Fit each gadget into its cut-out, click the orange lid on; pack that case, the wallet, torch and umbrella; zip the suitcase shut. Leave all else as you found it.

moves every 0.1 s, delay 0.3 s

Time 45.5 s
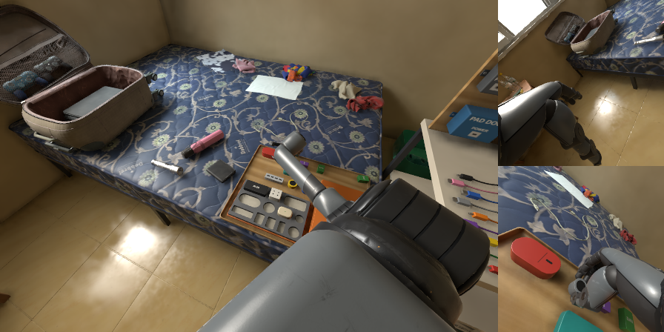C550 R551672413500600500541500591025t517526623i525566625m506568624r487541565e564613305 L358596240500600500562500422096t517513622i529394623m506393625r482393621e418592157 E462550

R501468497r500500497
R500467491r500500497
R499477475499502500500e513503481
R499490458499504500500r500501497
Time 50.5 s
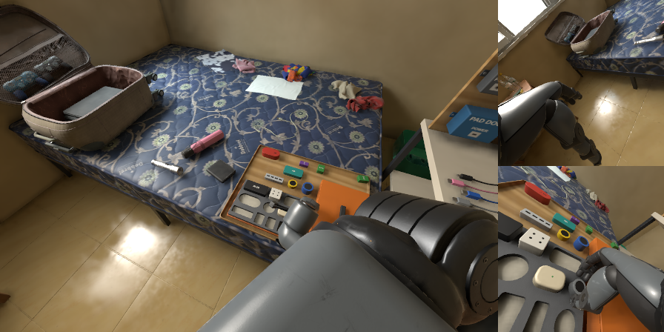C550 R549666336500600499561500579038t517519623i526574625m506574625r487540562e580604240 L358596240500600500562500422096t517513622i529394623m506393625r482393621e418592157 E462550

R527484517500495500500
R539494524500493500500
R545499528500492500500e524486512
R545500528500492500500e525485514
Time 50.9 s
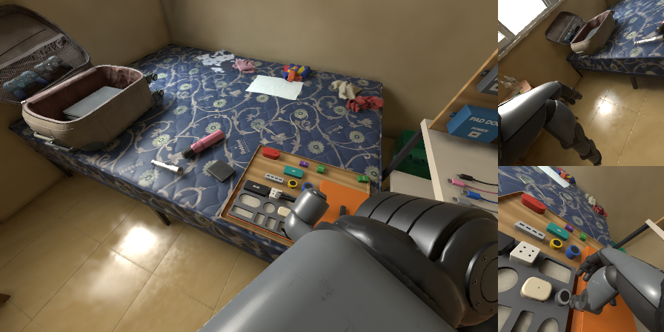C550 R556656340500600500558500582039t516519623i526575625m506574625r487540566e585601241 L358596240500600500562500422096t517513622i529394623m506393625r482393621e418592157 E462550

R545500528500492500500e523485515
R544499527500492500500e521484515
R544499527501492500500e520483517
R545500528501492500500
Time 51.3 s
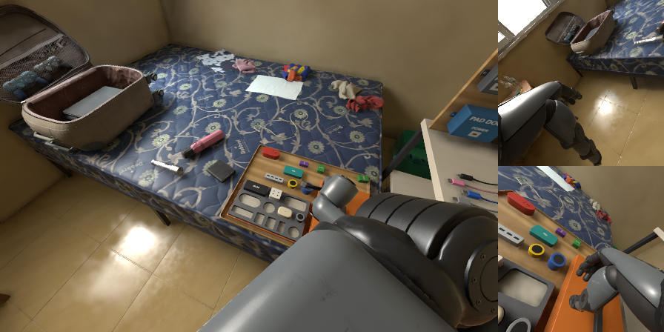C550 R576656352500600499547501588039t516519623i526575625m506574625r487540567e595595247 L358596240500600500562500422096t517513622i529394623m506393625r482393621e418592157 E462550

R545501528501492500500
R545500528500492500500
R545500527500492500500
R545500527501492499500e515479528
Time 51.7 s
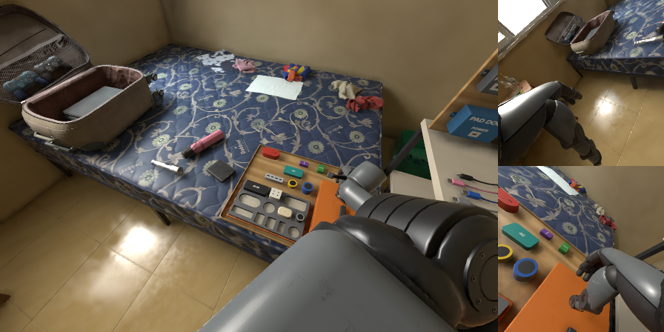C550 R595656365499600499535501593039t516519623i526575625m506574625r487540567e604588256 L358596240500600500562500422096t517513622i529394623m506393625r482393621e418592157 E462550

R544500527501492499500
R543501527500493500500
R536507523500494500500
R527514516501495500500
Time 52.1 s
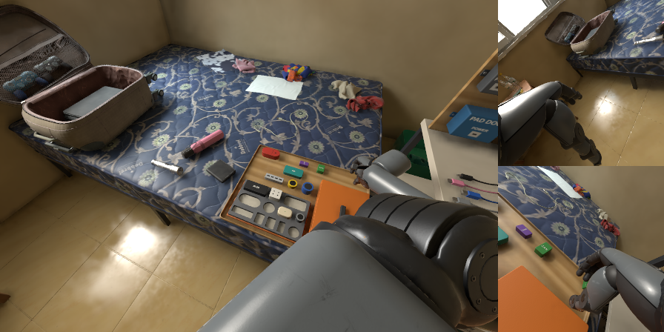C550 R615656377500600499523501597039t516519623i526575625m506574625r487540567e610578269 L358596240500600500562500422096t517513622i529394623m506393625r482393621e418592157 E462550

R516519508
R505519502
R500513500
hold
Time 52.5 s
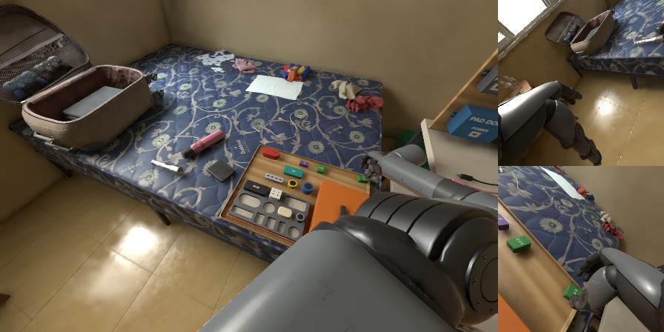C550 R627662384499600499516501599039t516519623i526575625m506574625r487540567e611575281 L358596240500600500562500422096t517513622i529394623m506393625r482393621e418592157 E462550

hold
hold
hold
R502501490
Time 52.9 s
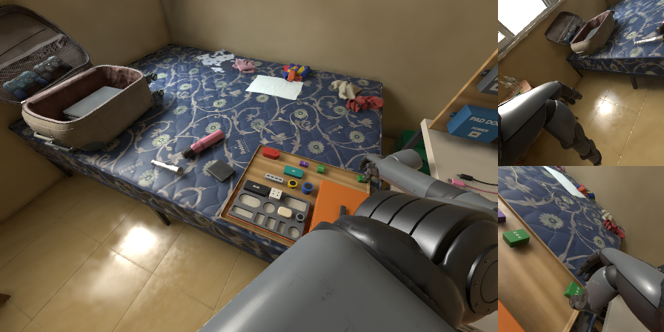C550 R627665384500600500516500599039t516519623i526575625m506574625r487540567e610577281 L358596240500600500562500422096t517513622i529394623m506393625r482393621e418592157 E462550

R504503480
R505507481
R503510489
R501508495
hold
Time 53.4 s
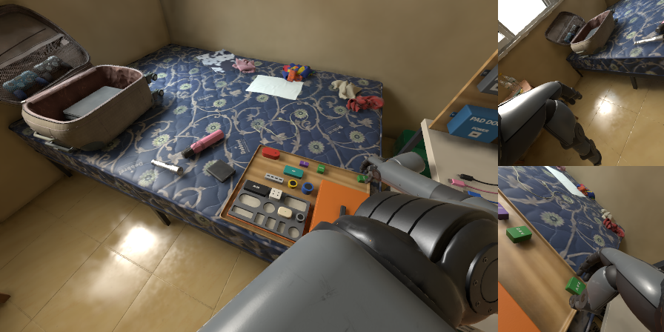C550 R628666379500600499517501599039t516519623i526575625m506574625r487540567e611577277 L358596240500600500562500422096t517513622i529394623m506393625r482393621e418592157 E462550

hold
hold
hold
hold
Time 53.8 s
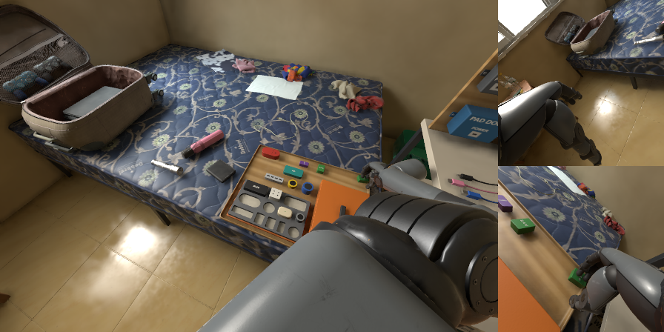C550 R629668377500600500517500599039t516519623i526575625m506574625r487540567e610578276 L358596240500600500562500422096t517513622i529394623m506393625r482393621e418592157 E462550

R500502500
R500504500
R500505500
R500504500
R500500500
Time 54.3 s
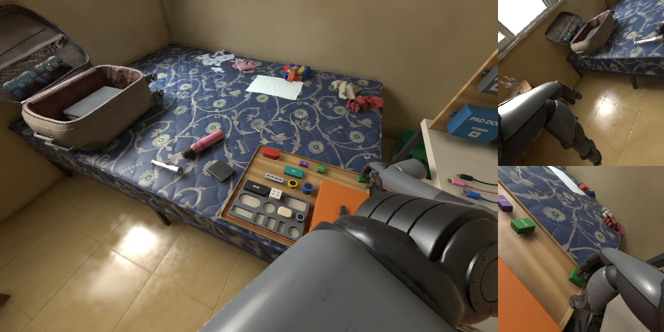C550 R628669377500600500516500599039t516519623i526575625m506574625r487540567e610578276 L358596240500600500562500422096t517513622i529394623m506393625r482393621e418592157 E462550

Rm500501500
hold
hold
hold
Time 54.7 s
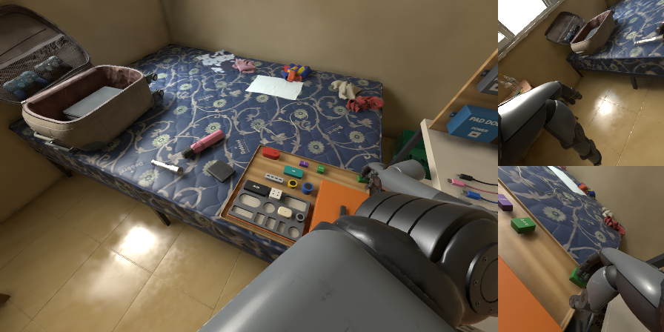C550 R628669377500600500517500599039t516519623i526574625m506574625r487540567e610579276 L358596240500600500562500422096t517513622i529394623m506393625r482393621e418592157 E462550

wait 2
R500501500
R500503499
R500504497
R499503493
R498503489
R498503487
R498503487
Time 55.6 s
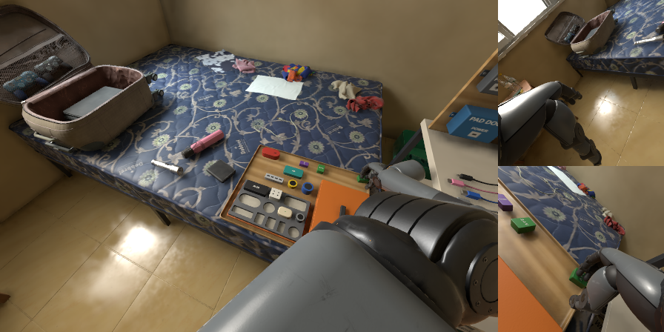C550 R629670377500600500516500599039t516519623i526575625m506575624r487540567e610579276 L358596240500600500562500422096t517513622i529394623m506393625r482393621e418592157 E462550

R499503488
R499503492i500498500
hold
hold
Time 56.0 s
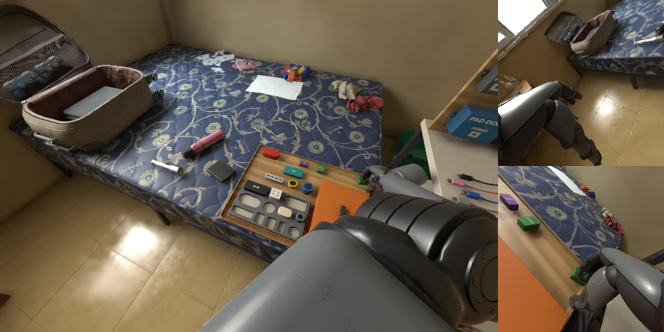C550 R628669372500600501517500599040t516519623i526576625m506575624r487540567e610579270 L358596240500600500562500422096t517513622i529394623m506393625r482393621e418592157 E462550

Ri500497500
R500502498t500501500m500499500
R500494498
R500484500499500499500
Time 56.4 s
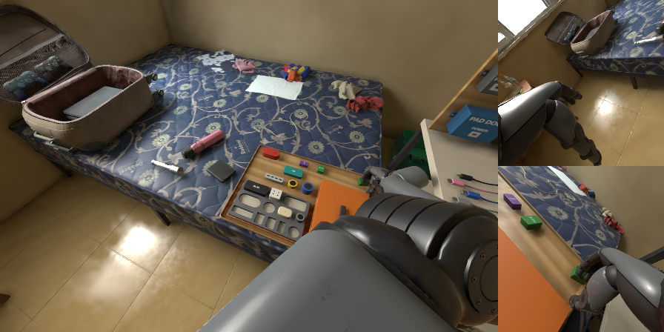C550 R627669371500600501517500599040t516519623i526575625m506575624r487540567e610579270 L358596240500600500562500422096t517513622i529394623m506393625r482393621e418592157 E462550

R501477507i500501500
R503477513i500501500
R503491518
R505508519
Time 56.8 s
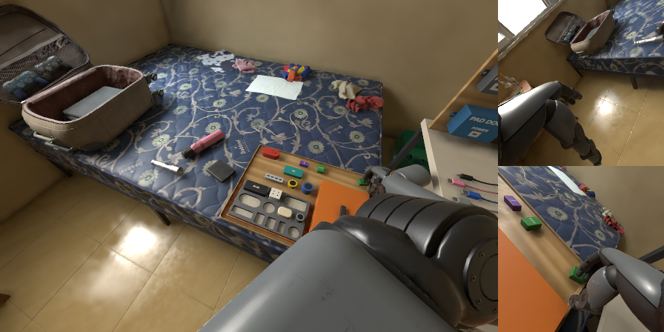C550 R627665371500600500517500599037t517520624i526573625m506574624r487540567e612575269 L358596240500600500562500422096t517513622i529394623m506393625r482393621e418592157 E462550

R504517513
R501517505
R500510501
R500503500
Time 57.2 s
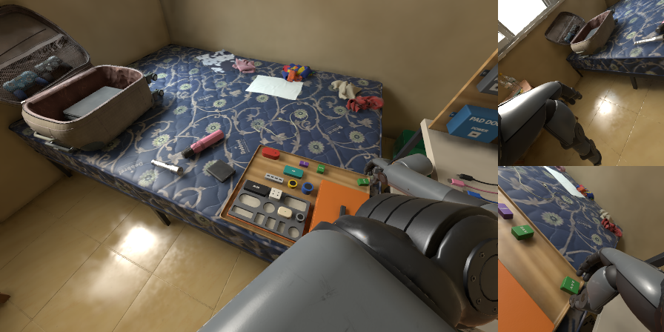C550 R629664378500600499517501599038t517520624i526574625m506574624r487540567e611576276 L358596240500600500562500422096t517513622i529394623m506393625r482393621e418592157 E462550

R500501499
hold
hold
hold
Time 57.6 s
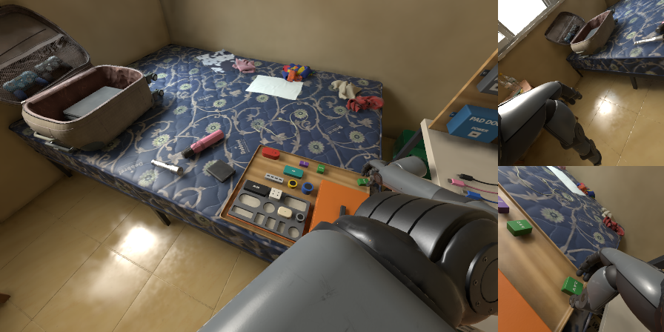C550 R629667379500600500516500599038t517520624i526574625m506574624r487540567e610578277 L358596240500600500562500422096t517513622i529394623m506393625r482393621e418592157 E462550

R499504502499492500500
R500509504499486500500
R501513504500491500500
R501515502
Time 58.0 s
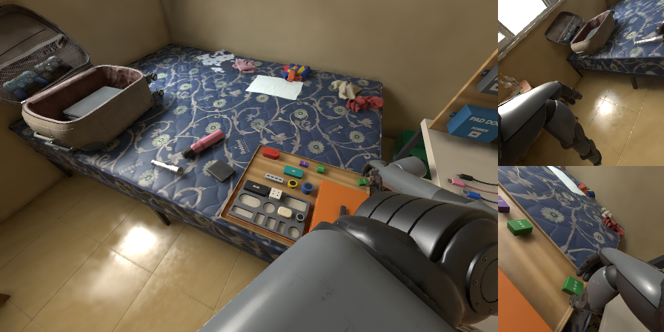C550 R629669379500600499512501599038t517520624i526574625m506574624r487540567e611576280 L358596240500600500562500422096t517513622i529394623m506393625r482393621e418592157 E462550

R500510500
hold
R500500500
hold
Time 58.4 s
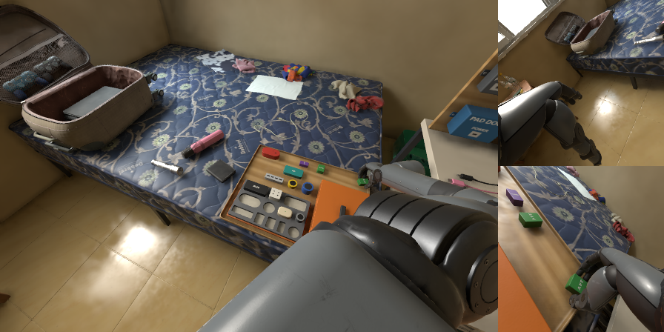C550 R629674380500600499504501600038t517520624i526574625m506574624r487540567e610575285 L358596240500600500562500422096t517513622i529394623m506393625r482393621e418592157 E462550

Rt500503500i500497500m500498500
Rt500505500i500495500m500495500
hold
Rt500504500i500495500m500495500
Rt500504500i500495500m500495500
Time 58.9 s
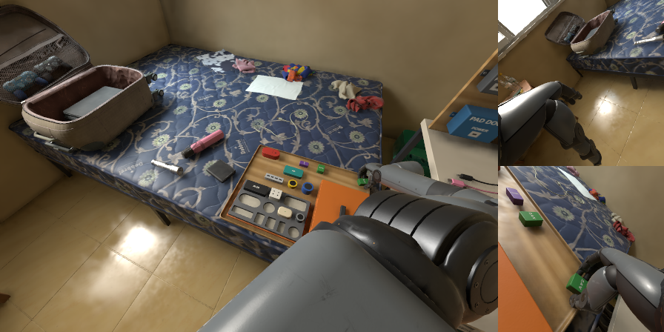C550 R629674380500600499504501600033t517522624i526572625m506572624r487540567e610576285 L358596240500600500562500422096t517513622i529394623m506393625r482393621e418592157 E462550

Rt500499500i500499500m500495500
Rt501506499i500497499m500498499r500500499
Rt501513497i500495498m500496498r500500497
R500498500t502520495i499492498m500494497
R500487500m500493497r500500497
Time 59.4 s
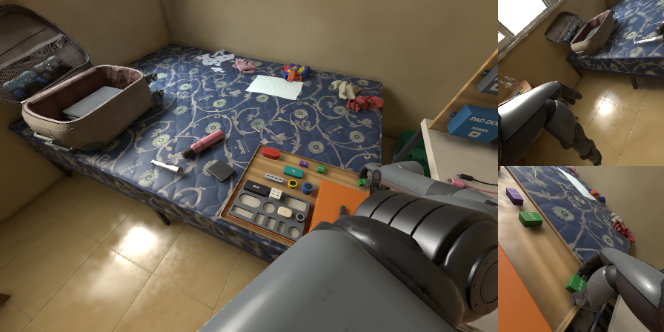C550 R629674380500600499504501600028t517523624i525568625m506567625r487540567e610576285 L358596240500600500562500422096t517513622i529394623m506393625r482393621e418592157 E462550

R499475500i499490498m500491497r500500497
R496468499500499500500r500500497
R490468496500497500500r500500497
R474478491500492500500r500500497
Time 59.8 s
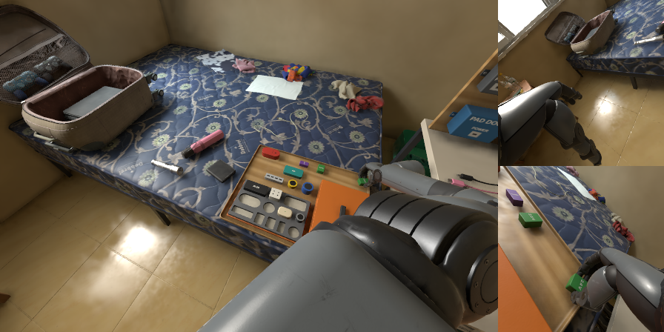C550 R629670380500600499504501600025t517526623i525568625m506568624r487540563e612572283 L358596240500600500562500422096t517513622i529394623m506393625r482393621e418592157 E462550

R458491485500487500500
R450499481500485500500t501518495m500492497r500501498e501502479
R449501480499485501500e497516474
R448500480499485501500e494522474
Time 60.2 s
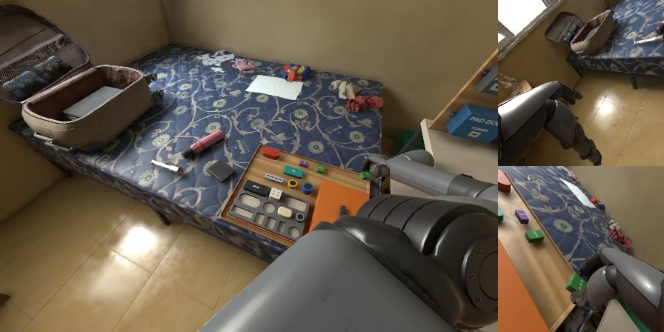C550 R621659377501600499495501600025t517526623i525567625m506567624r487540559e615565276 L358596240500600500562500422096t517513622i529394623m506393625r482393621e418592157 E462550

R448500481500485501500r500501499e492522477
R448500481500484501500e493516483
R449501481500484501500e497506491
R448501481499485501500t502518495r500501499
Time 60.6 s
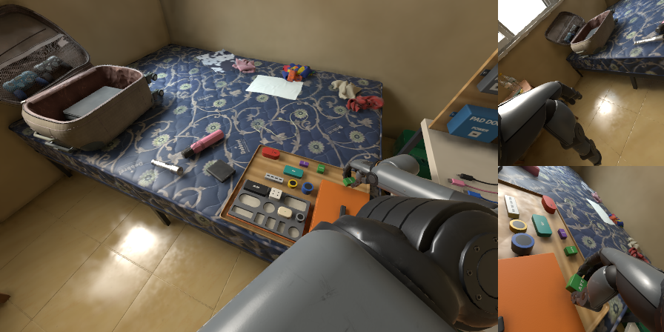C550 R599659368501600499473501596025t516526623i525567625m506567624r487541558e612573265 L358596240500600500562500422096t517513622i529394623m506393625r482393621e418592157 E462550

R448500480499485501500
R449500480500485500500
R449501481500485500500
R449500481499485501500
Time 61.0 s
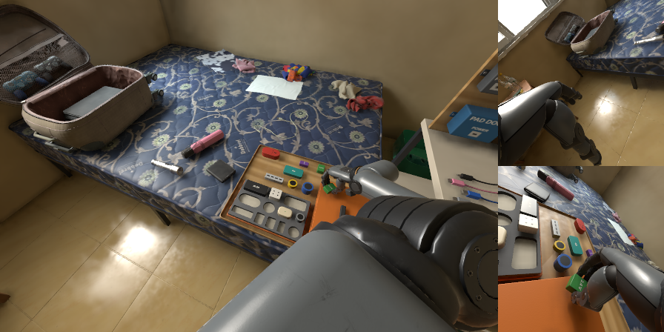C550 R576659360501600499452501587025t516526623i525567625m506567624r486542557e611575262 L358596240500600500562500422096t517513622i529394623m506393625r482393621e418592157 E462550

R449500481499485501500
R449500481500485501500
R449500481500485501500
R449500481499485500500
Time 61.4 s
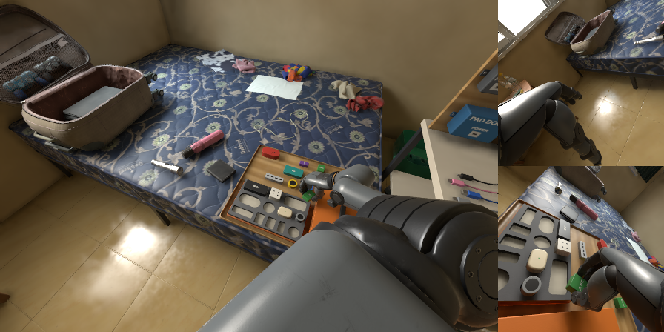C550 R554659352501600499433502574025t516526623i525567625m506567624r486543556e611577264 L358596240500600500562500422096t517513622i529394623m506393625r482393621e418592157 E462550

R449500481500485500500
R449500481500485501500
R452501482499486501500
R463508486499489501500
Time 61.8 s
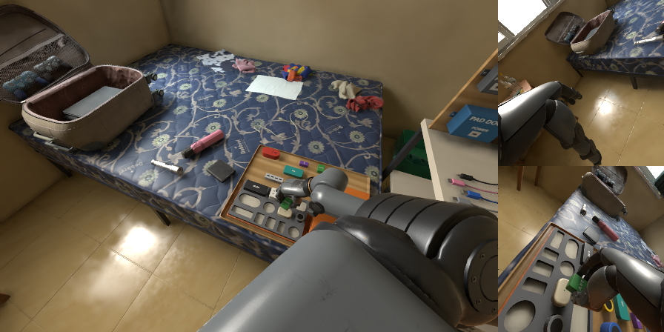C550 R531659343502600499418502557025t516526623i525567625m506567624r486543556e608583271 L358596240500600500562500422096t517513622i529394623m506393625r482393621e418592157 E462550

R476515491500492501500
R489520495
R497520498
R500513499
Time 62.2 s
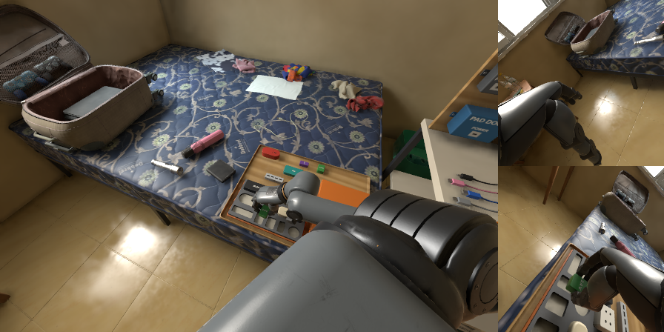C550 R513662336501600499408501540025t516526623i525567625m506567624r486543556e604590278 L358596240500600500562500422096t517513622i529394623m506393625r482393621e418592157 E462550

hold
hold
hold
Rt503518495
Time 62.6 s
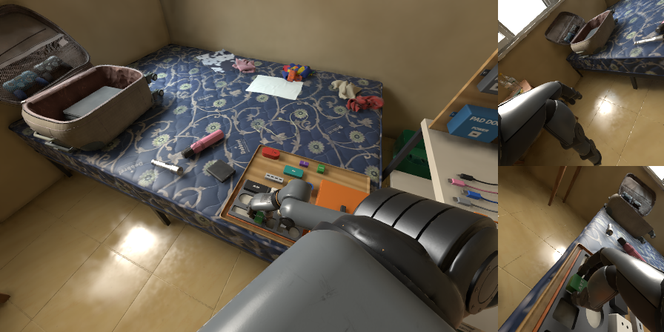C550 R511668335501600499408501538025t516526623i525567625m506567624r486543556e602593278 L358596240500600500562500422096t517513622i529394623m506393625r482393621e418592157 E462550

hold
hold
R500500502
R500500504
R499500505500499500500
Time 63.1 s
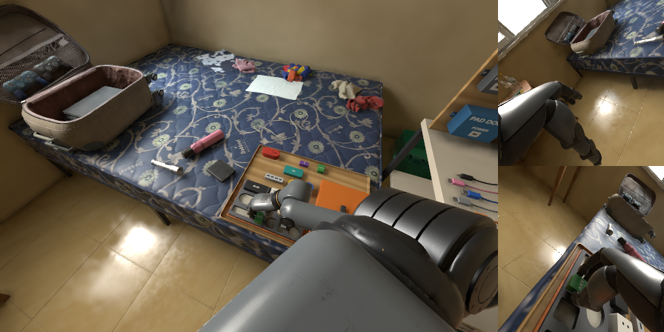C550 R511668335500600499408501539025t517526623i525567625m506567624r486543556e602593278 L358596240500600500562500422096t517513622i529394623m506393625r482393621e418592157 E462550

R499501504
R500503502
R500504500
R500504499
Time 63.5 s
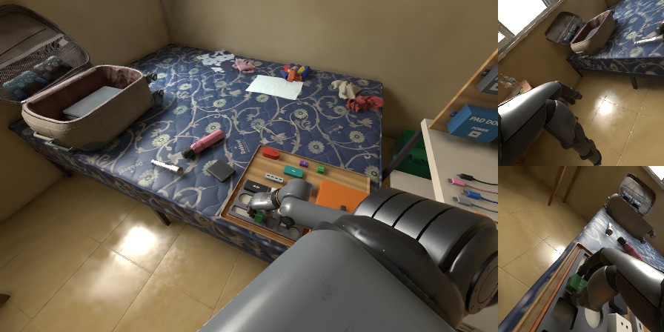C550 R511668337500600499408501538025t517526623i525567625m506567624r486543556e602593279 L358596240500600500562500422096t517513622i529394623m506393625r482393621e418592157 E462550

R500500500
hold
hold
hold
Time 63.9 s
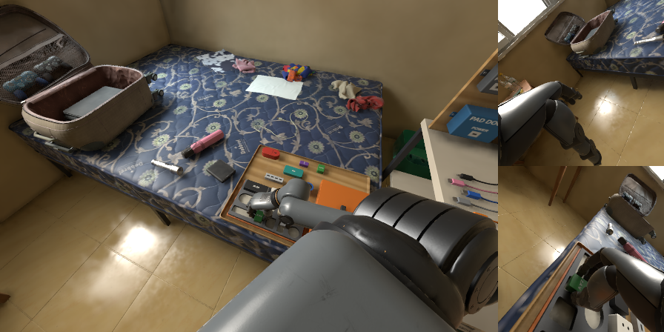C550 R511670337500600499407500538025t517526623i525567625m506567624r486543556e601593280 L358596240500600500562500422096t517513622i529394623m506393625r482393621e418592157 E462550

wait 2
Rt502516496i499492498m500493498
R500501500t501507498i500496499m500497499
Rt500499500i500501500m500501500
R500500500t500499500
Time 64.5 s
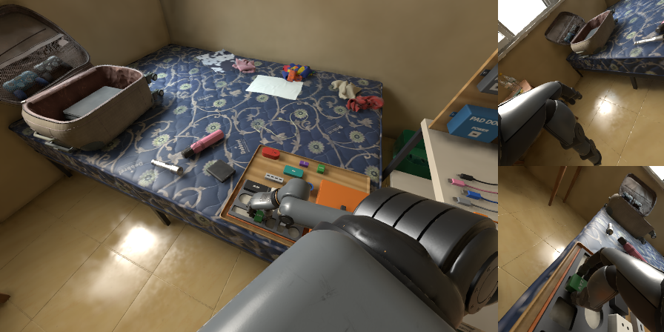C550 R511669337500600499407501538025t517526623i525567625m506567624r486543556e601593280 L358596240500600500562500422096t517513622i529394623m506393625r482393621e418592157 E462550

R501499500t500499500i500502500m500502500
R501498500t500498500i500502500m500502500
R500497500t500497500i500504500m500504500
R500495500t500491500i501509500m500509500r500498504
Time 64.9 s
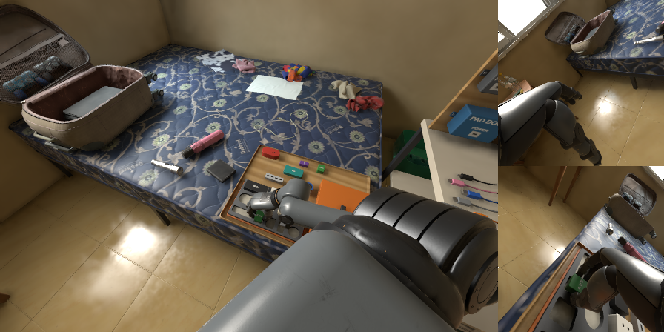C550 R511669337500600499407501538029t517524624i526569625m506569624r486543556e601593280 L358596240500600500562500422096t517513622i529394623m506393625r482393621e418592157 E462550

R501487502t500487500i501513500m500513500r500499505
R504479507500503500500r500499505
R514482519500514500500t500494500r500499506
R523491530500526499500r500499505
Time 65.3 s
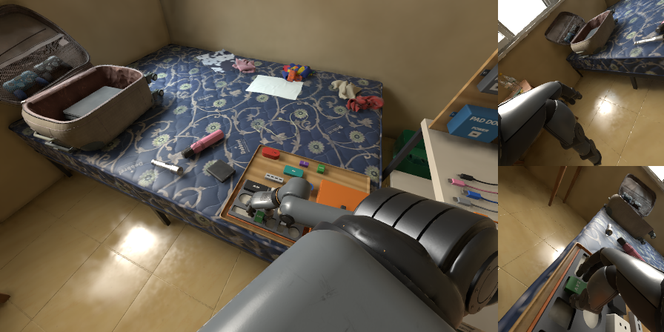C550 R511666337500600499407501538045t517516624i526578625m506577624r487541560e603592280 L358596240500600500562500422096t517513622i529394623m506393625r482393621e418592157 E462550

R528497537500533499500r500499504
R531499542501534500500
R532500543501534500500
R532500543501535499500
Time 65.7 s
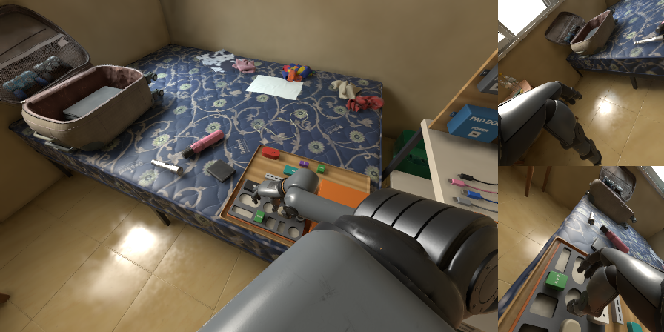C550 R520661349501600499425501566057t517510624i527583625m506583624r487540566e600596273 L358596240500600500562500422096t517513622i529394623m506393625r482393621e418592157 E462550

R532501543501535499500
R532501543501535499500
R532500543501535499500
R531500543501534499500
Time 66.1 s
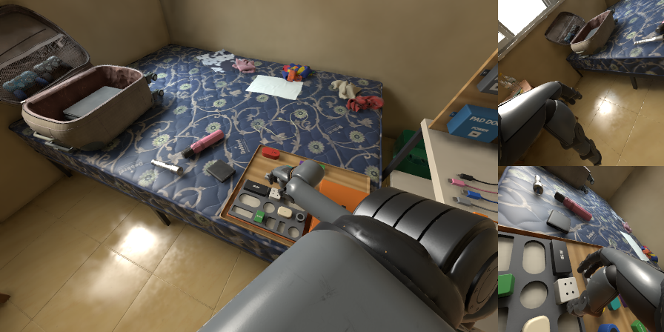C550 R532661365500600499462501592057t517510624i527583625m506583624r487540566e592604269 L358596240500600500562500422096t517513622i529394623m506393625r482393621e418592157 E462550

R531500542501534499500
R528502539501532499500
R519508527501521499500
R509513514501511499500
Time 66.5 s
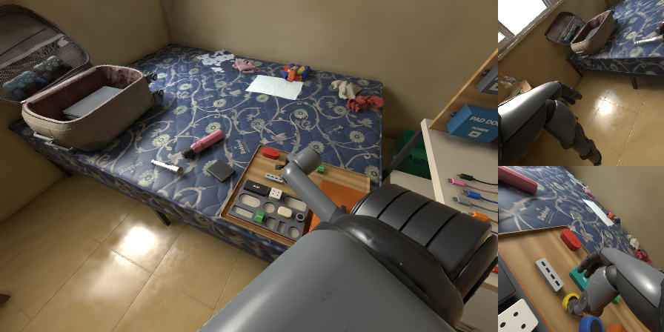C550 R548661386500600499519501598057t517510624i527583625m506583624r487540566e575616278 L358596240500600500562500422096t517513622i529394623m506393625r482393621e418592157 E462550

R504509505
R501503501
hold
hold
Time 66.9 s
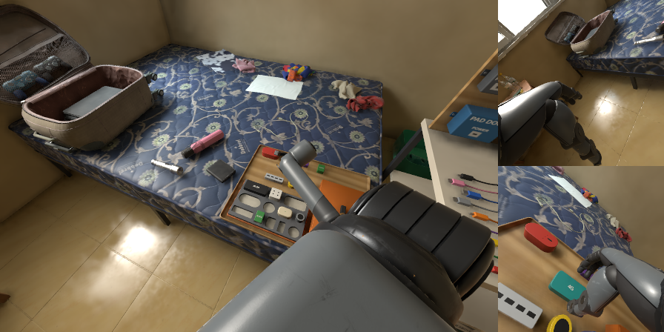C550 R554665394500600500539500592057t517510624i527583625m506583624r487540566e568618284 L358596240500600500562500422096t517513622i529394623m506393625r482393621e418592157 E462550

hold
R503508501t500502500
R506516502500499500500t501507500i500497500m500497500r500500499
R504519502t500502500i500499500m500499500r500500501
R501517501t500507500i500496500m500496500r500500499
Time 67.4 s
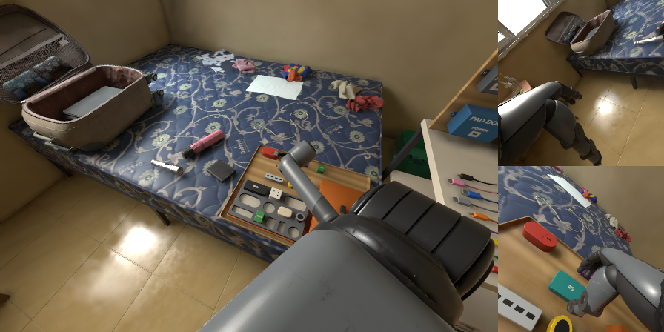C550 R554666394500600500539500592057t517510624i527583625m506583624r487540566e568618284 L358596240500600500562500422096t517513622i529394623m506393625r482393621e418592157 E462550

R500510499t500498500i500499500m500499500r500500501
R500503499500500500500
Rt500497500
hold
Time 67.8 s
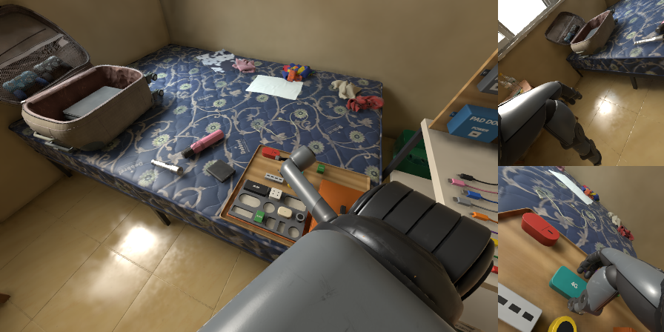C550 R555673394500600500538500592051t517514624i527582625m506581624r487540566e568618285 L358596240500600500562500422096t517513622i529394623m506393625r482393621e418592157 E462550

Rt500503500i500497500m500498500
Rt500505500i500495500m500495500
Rt500505500
Rt500504500i499495500m500495500
Rt500499500i500499500m500500501
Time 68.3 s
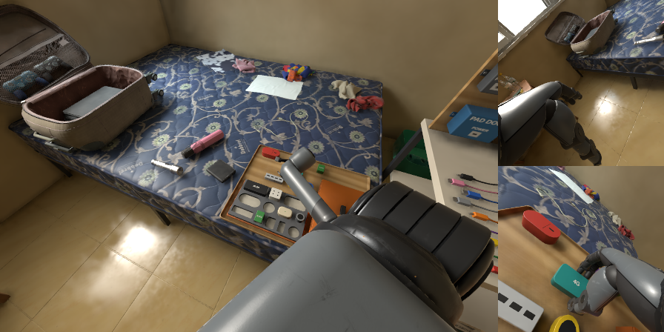C550 R555673394500600500538500592049t517514624i526579625m506580624r487540567e568618284 L358596240500600500562500422096t517513622i529394623m506393625r482393621e418592157 E462550

Rt500507499i500496499m500498499r500500499
Rt501514498i500494499m500495499r500500497
Rt501520496i499491498m500492497
R500498500m500492498r500500497e504498501
R500487500t502519497i499489499m500490498r500500497
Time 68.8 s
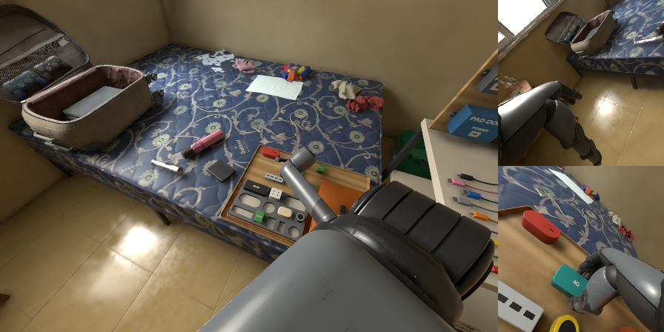C550 R555673394500600500538500592043t517516624i526576625m506576624r487540566e568618284 L358596240500600500562500422096t517513622i529394623m506393625r482393621e418592157 E462550

R500475500r500500497
R499468497r500500497
R499467491t502519496i499490498r500500497
R497477475
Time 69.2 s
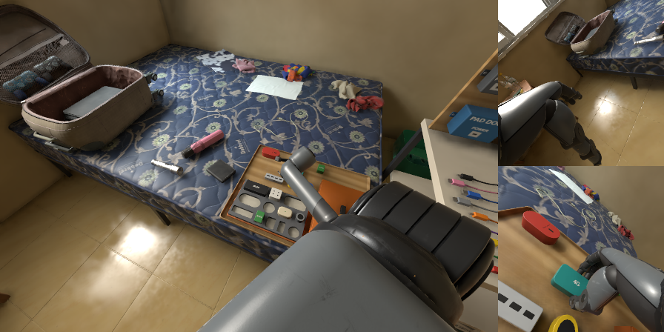C550 R555670394500600500538500592041t516518623i526575625m506576624r487540562e569617284 L358596240500600500562500422096t517513622i529394623m506393625r482393621e418592157 E462550

R495490458r500501497
R494498449
R494500447e506495452
R493500446r500501499e508490452
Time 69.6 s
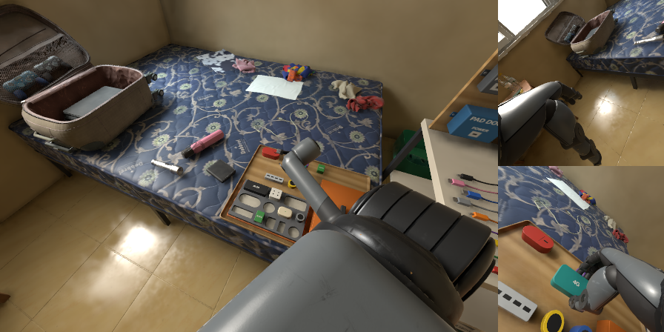C550 R554659386500600500538500592041t516518624i526575625m506575625r487540559e572617275 L358596240500600500562500422096t517513622i529394623m506393625r482393621e418592157 E462550

R493502448e516483457
R495508459e514483467
R497515471e505489476
R498520484e500495487
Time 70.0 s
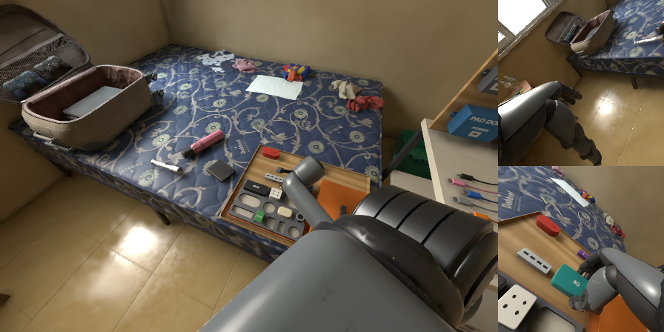C550 R551658363501600500538499592041t516518624i526575625m506575625r487541557e576613254 L358596240500600500562500422096t517513622i529394623m506393625r482393621e418592157 E462550

R499520495e504498499
R499513500e506498504
Re503499502
hold
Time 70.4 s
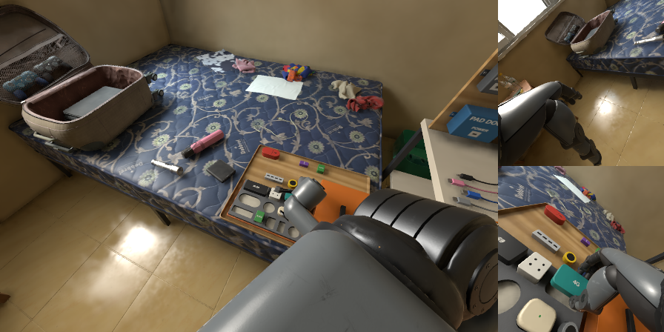C550 R550665353501600500538500592041t516518624i526575625m506575625r487542557e578610248 L358596240500600500562500422096t517513622i529394623m506393625r482393621e418592157 E462550

R500499500
hold
hold
R501500499
